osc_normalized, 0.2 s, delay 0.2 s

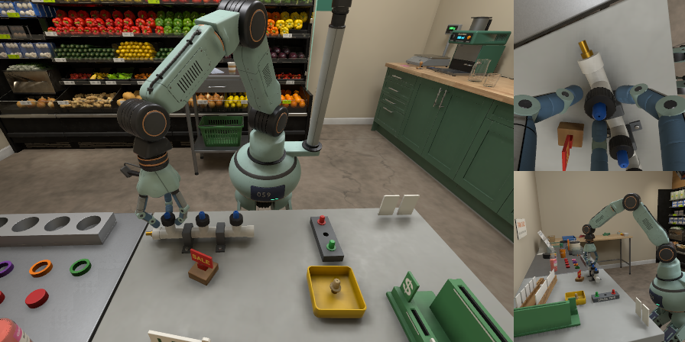R 391 -290 86, 1 0 -100, -62 79 0, 41, tips 0 -29 147, 24 14 146, -25 15 147. Base. Camera 857 -96 499, -85 5 -52, 6 100 1

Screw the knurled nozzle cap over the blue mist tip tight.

[0.000, 0.000, 0.000, 0.000, 0.000, -0.029, 0.56, 0.000, 0.035, 0.003, -0.026, -0.012, 0.000, 0.030, -0.019, 0.000, 0.000, 0.000, 0.000]
